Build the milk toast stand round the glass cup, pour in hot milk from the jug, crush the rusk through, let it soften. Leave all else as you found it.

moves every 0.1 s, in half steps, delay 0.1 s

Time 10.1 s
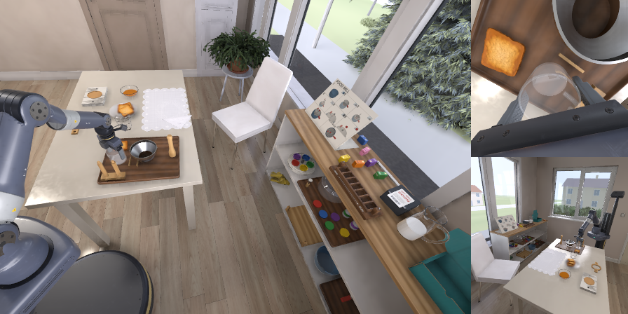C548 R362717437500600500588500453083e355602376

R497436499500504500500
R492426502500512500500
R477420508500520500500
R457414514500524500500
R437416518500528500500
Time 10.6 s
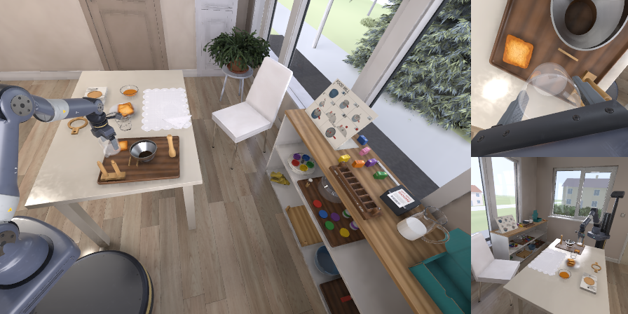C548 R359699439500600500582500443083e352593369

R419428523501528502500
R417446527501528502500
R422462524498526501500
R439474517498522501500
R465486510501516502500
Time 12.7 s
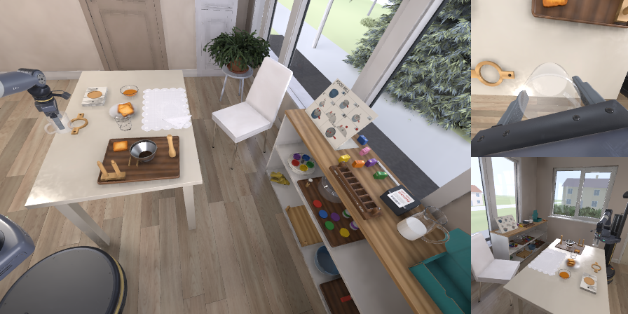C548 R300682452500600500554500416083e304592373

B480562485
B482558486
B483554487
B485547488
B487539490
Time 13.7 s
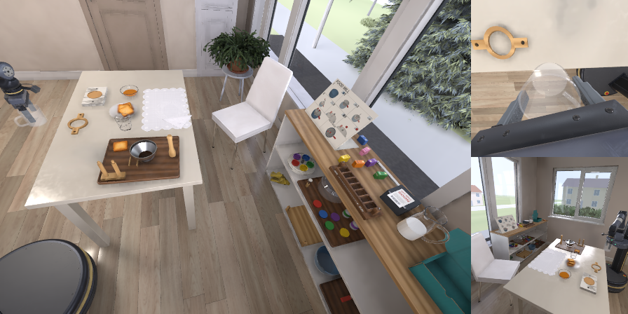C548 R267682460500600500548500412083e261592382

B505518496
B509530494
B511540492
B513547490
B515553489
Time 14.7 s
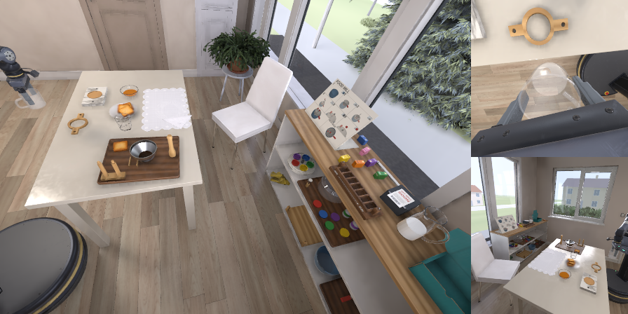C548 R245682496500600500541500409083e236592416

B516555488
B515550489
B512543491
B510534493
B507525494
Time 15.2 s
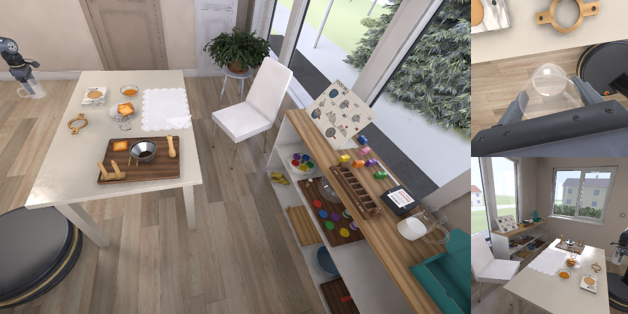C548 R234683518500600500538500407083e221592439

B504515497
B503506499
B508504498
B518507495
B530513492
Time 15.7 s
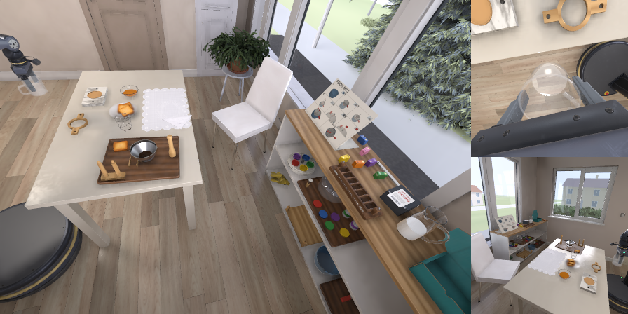C548 R233682523500600500536500407083e218592446

B540517490
B548521488
B554523487
B557524486
B557524485
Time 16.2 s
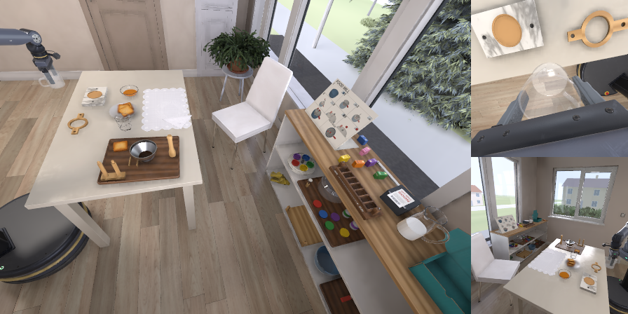C548 R248682548500600500532500405083e228592469

B557524485
B552522487
B546519489
B537516490
B527512492
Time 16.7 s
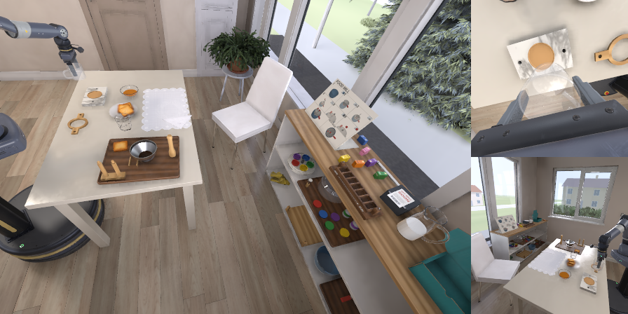C548 R265682575500600500528500404083e242592498

B516507496
hold
hold
hold
hold
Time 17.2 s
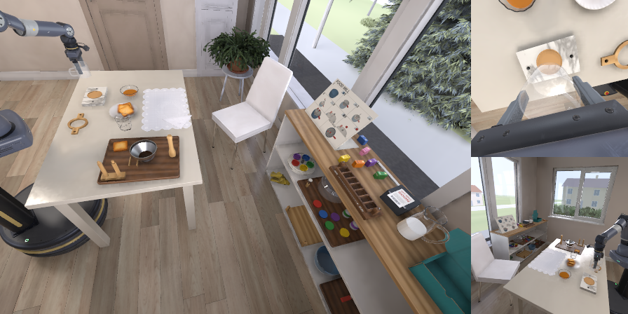C548 R269682580500600500527500404083e246591505

R506520499
R510544497
R512570496
R512584498
R511590499
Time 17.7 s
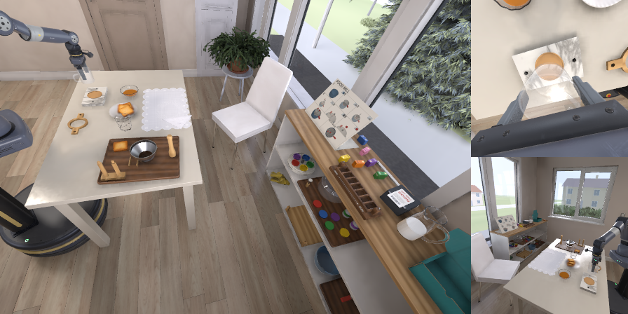C548 R272697581500600500527500404083e249598510

R505586497
R503568496
R500546496
R500520496
R499504498
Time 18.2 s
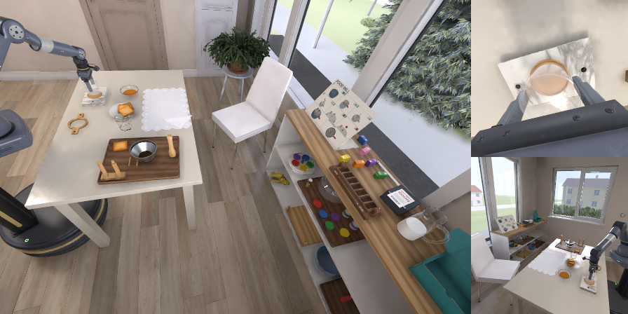C548 R272714581500600500527500404083e251606515

hold
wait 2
R499498498
R499502498
R498504496
R498504496
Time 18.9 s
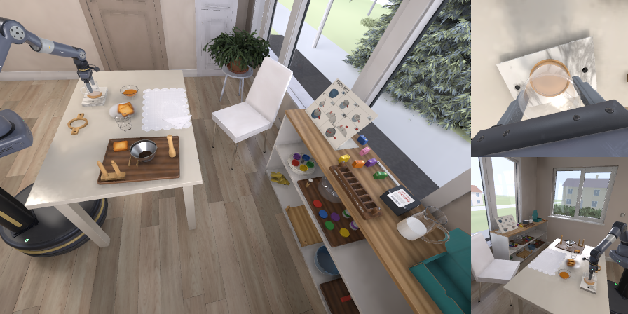C548 R272715581500600500527500404083e251607516

R498504496
R499504498
R499506498
R501506497
R501506497
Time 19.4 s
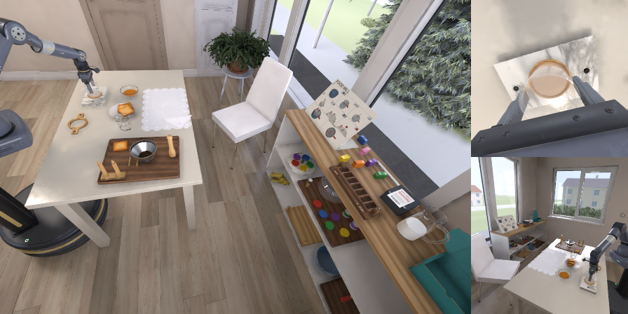C548 R272717581500600500527500404083e251608516

R501506497
R501496497
hold
hold
hold
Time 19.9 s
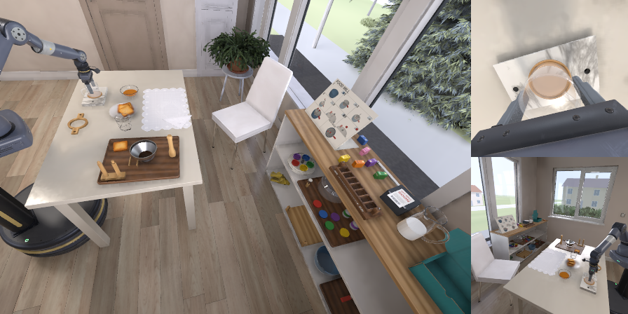C548 R272717581500600500527500404083e251608516

hold
hold
R498498496500500500513
hold
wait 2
R501494497
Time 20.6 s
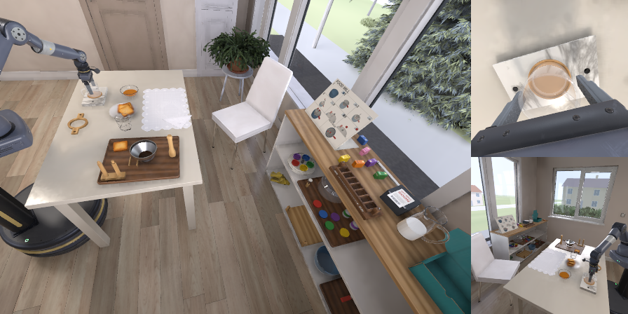C548 R272717581500600500527500404096e251608516

R501476497
R501454497
R501440497
R502436495
R505442488502498499500
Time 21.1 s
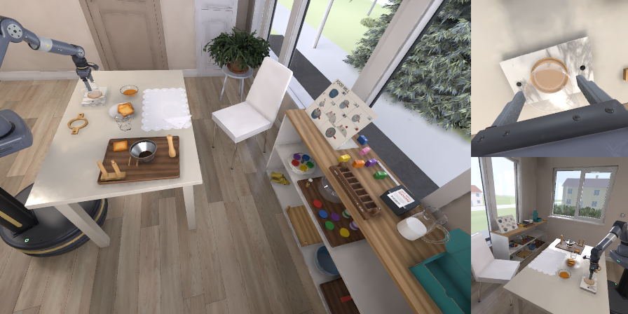C548 R272709581500600500527500404096e250604514

R512450475502494499500
R522460452500492500500
R533466430498492501500
R540472415500492500500
R547478406500492500500
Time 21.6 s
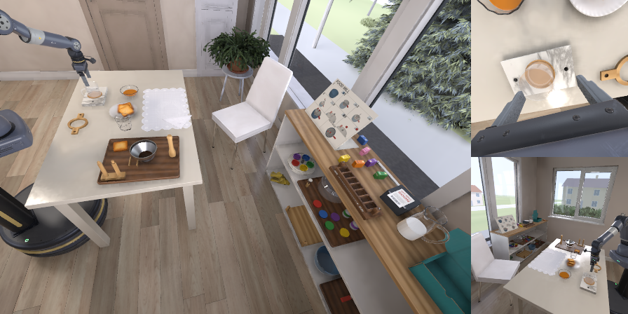C548 R277697571500600500532500405096e251592505

R547484402499492498500
R547488402499492498500
R547488402500492500500
R547490402500492500500
R547492402499492498500
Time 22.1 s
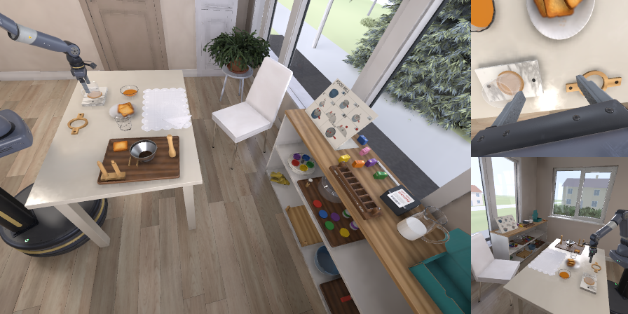C548 R290693545500600501539501408096e255581489

R546494405497494499500
R547494402498494501500
R549494401500492500500
R547496402499492498500
R548498404499494498500
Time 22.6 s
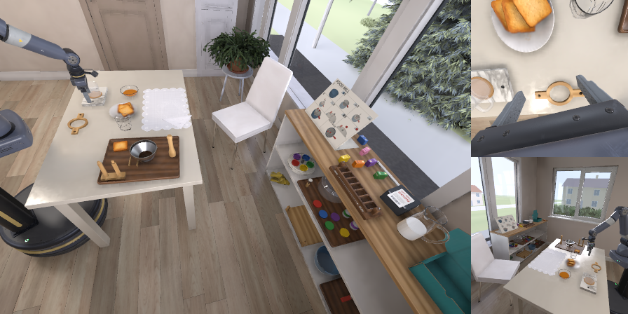C548 R304691516500600501546501411096e260574472

R548496404500494500500
R546498405500494500500
R545498403499494498500
R547498402497492499500
R548500404497492499500
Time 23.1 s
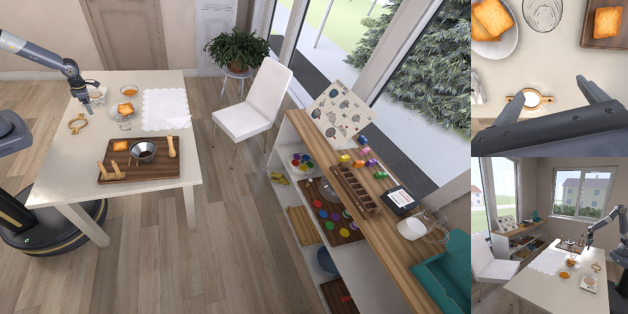C548 R316691492500600501551501414096e264572462

R548500404499494498500
R548500404499494498500
R546500405499494498500
R546502405498494501500
R546502405498492501500
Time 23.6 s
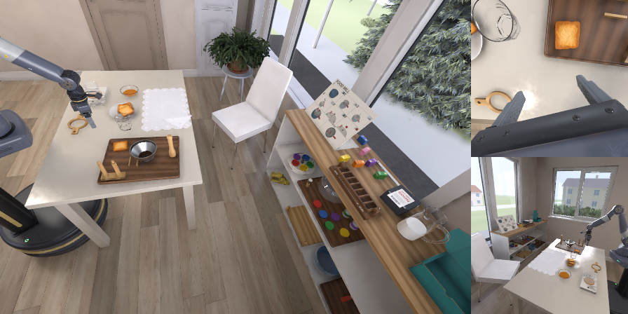C548 R330691463500600501557501418096e272574449

R548502404499492498500
R546500405499494498500
R546502405499492498500
R546502405499492498500
R546502405498492501500
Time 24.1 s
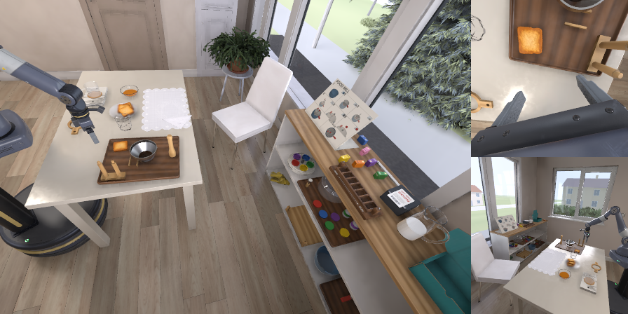C548 R344692436500600501563501423096e280579437

R546504405498492501500
R545504410499492498500
R539502420499492498500
R529502439499492498500
R518502458499492498500
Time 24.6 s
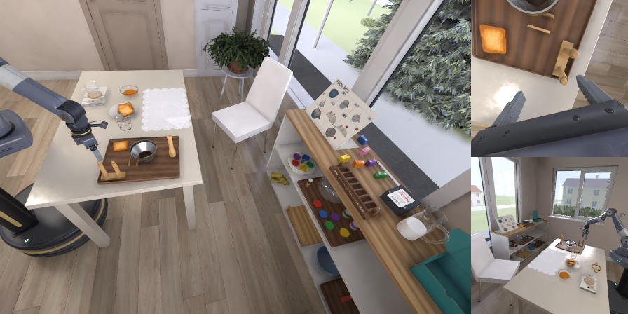C548 R355692414500600501569501427096e287586428

R507498480
R502498495
hold
hold
hold
hold
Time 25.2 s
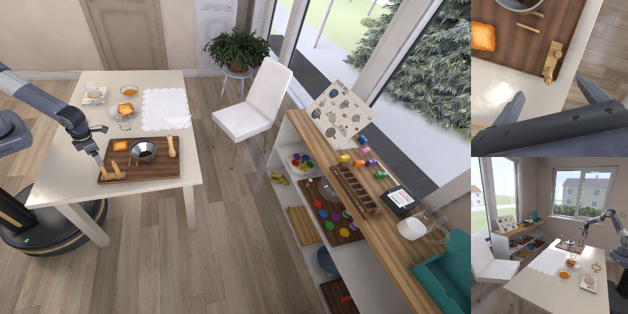C548 R358693408501600501571500430096e289588425

R497500504
hold
R497498504
hold
hold
hold
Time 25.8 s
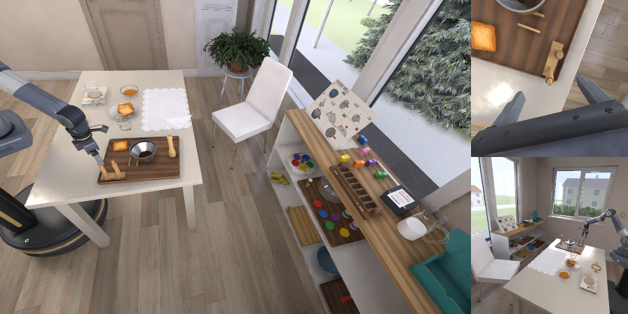C548 R358693409501600501571500430096e288588425

R497518499498500501460
R495538498498500501460
R496546500501500502460
R497544499500500500460
R499544498500500500462
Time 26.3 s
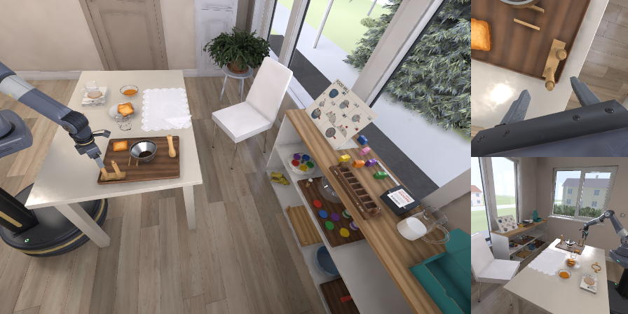C548 R357701409499600500571501430071e291591425

R498542501500500500500
R500540500
R498534501
R498520501
hold
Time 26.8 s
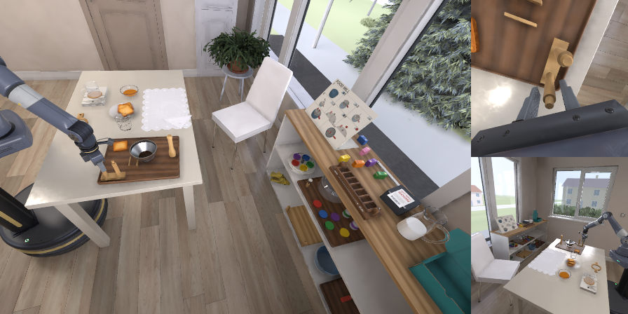C548 R357712409499600500571501430038e296597424

hold
hold
R499498498500500500471
hold
hold
R498498501
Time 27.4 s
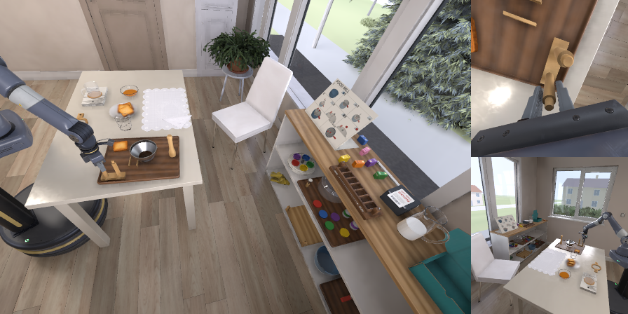C548 R357712408499600500571501430021e296597423

hold
hold
R498490501
R498474501
R498464501
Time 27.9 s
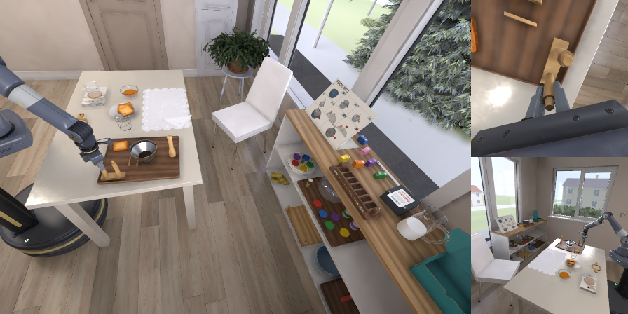C548 R357711409499600500571500430018e296597424

R498460501
R496458509
R489456522
R480456543
R467456565500498500500
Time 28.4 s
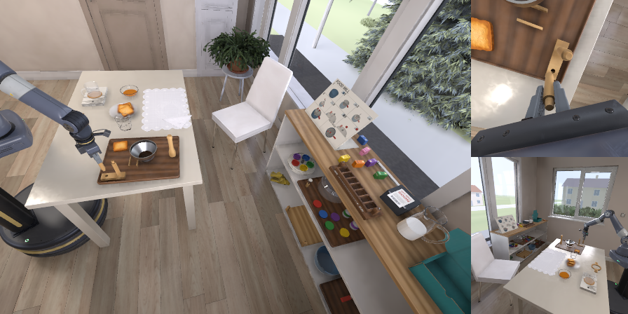C548 R355700412500600500571500430018e291590426

R460456583
R457458589
R456460592
R455464590
R456468592
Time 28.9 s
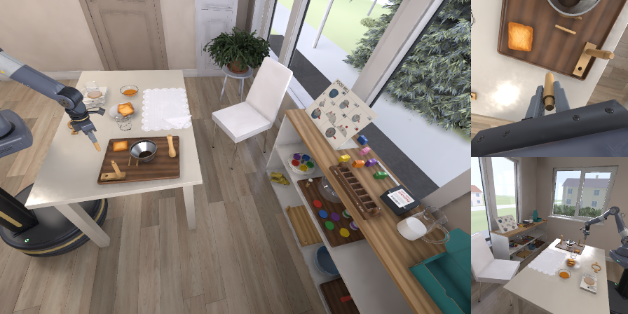C548 R343687438500600499572500430018e277577440

R456470592
R455470594500498500500
R455472594
R456474592503498501500
R456474592
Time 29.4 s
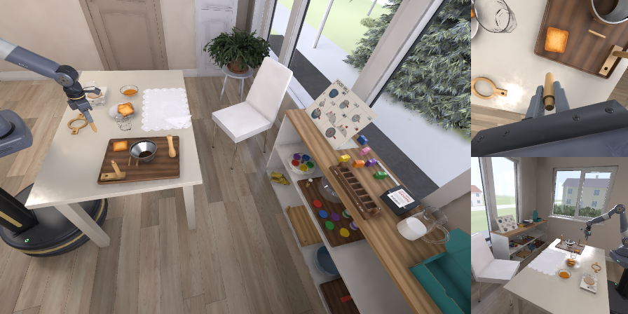C548 R332680461500600499572499431018e267571448

R455476594
R455478594
R455480593
R454480595
R454480595501498502500
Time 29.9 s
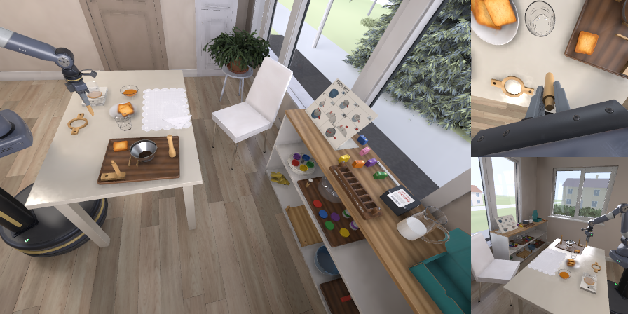C548 R319674490500600499573499431018e257568457

R455482594
R457484593
R455486594
R455486597
R455488594
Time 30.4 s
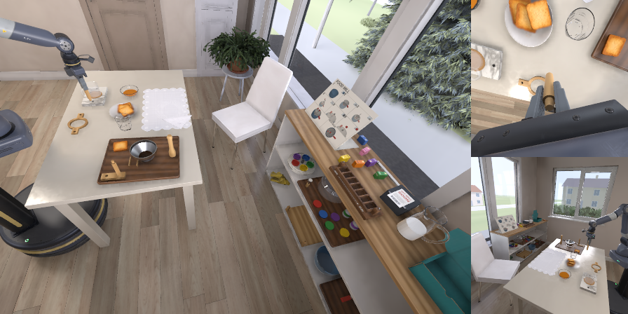C548 R308670514500600499573500432018e253569464

R455490594502498499500
R455492594
R455494594
R454496595
R455500593501498502500
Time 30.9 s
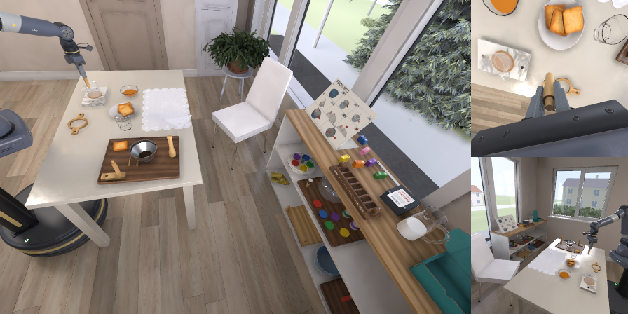C548 R294668543501600499574499433018e251574479

R455502594
R455504594
R455508593
R455512593
R456518592
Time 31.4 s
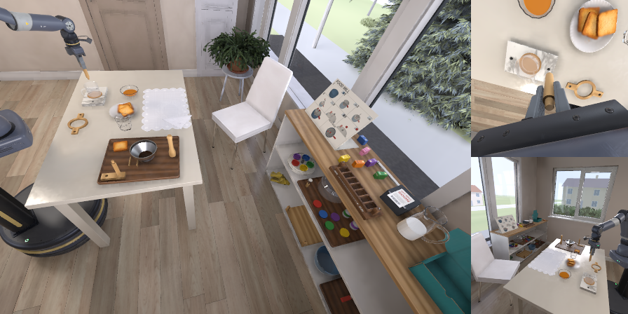C548 R281670569500600499574499433018e250584496

R458524591
R460532585502498499500
R462538577
R468544567
R474552553
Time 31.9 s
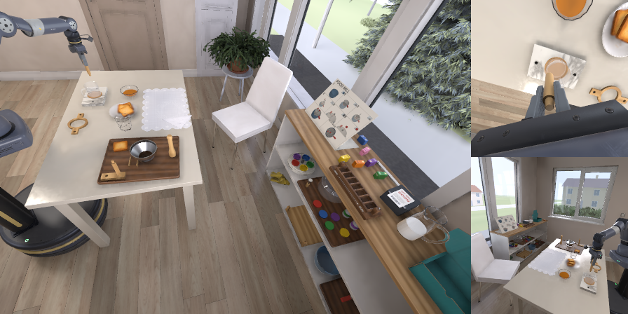C548 R270679592501600499575499434018e247602514

R478558544501498502500
R485560531
R490566519
R494558510
R496548502
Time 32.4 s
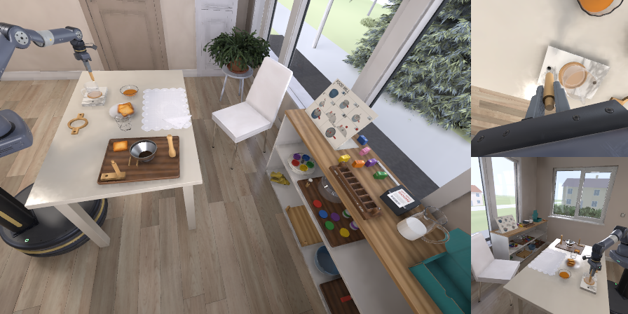C548 R267695601500600499575500434018e246614521

R499530498
R501512497
R501500497
hold
hold
hold
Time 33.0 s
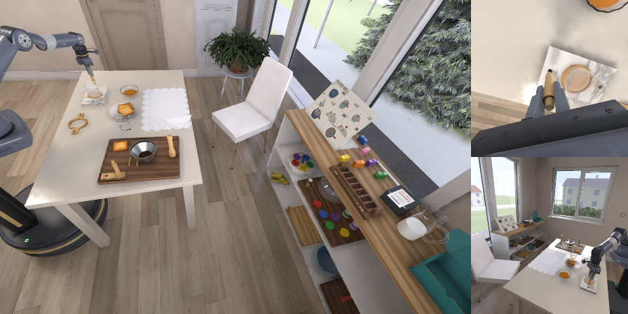C548 R266701601500600499575500434018e247618523

hold
R502496495
hold
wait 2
R498512496
R497526495
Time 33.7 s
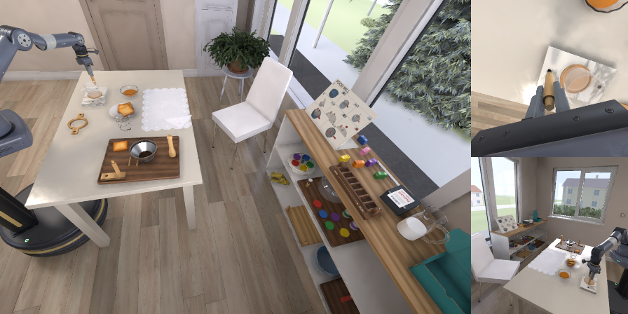C548 R267701601500600500575500434018e247618522

R497530495
R498524496
hold
R501502497
hold
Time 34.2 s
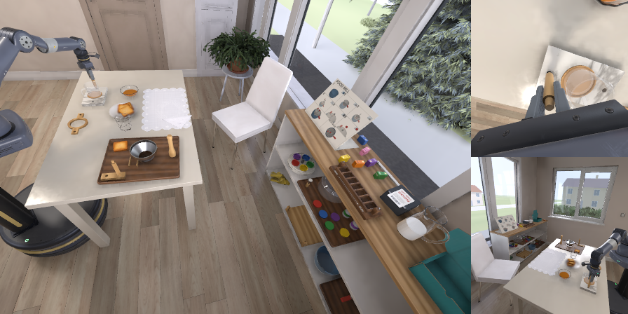C548 R266708600500600499575500434018e247620523

hold
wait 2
R500498500
R500502500
R499506498
R498506496
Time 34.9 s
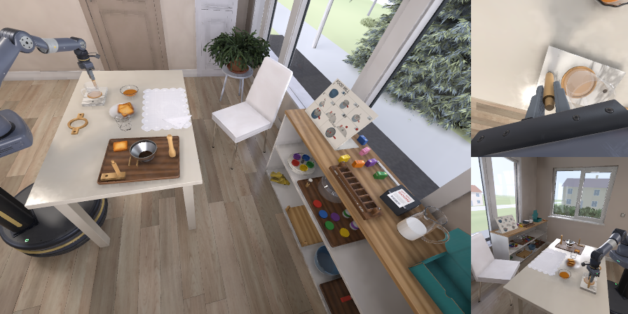C548 R266708600500600500575500434018e247620523

R500508496
R501508497
R501508497
R499508498
R499508498
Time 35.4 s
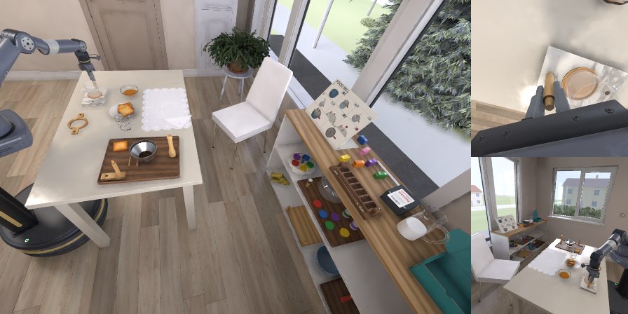C548 R266711600500600500575500434018e247622524

R501508497
R501506497
hold
R501498497
hold
hold
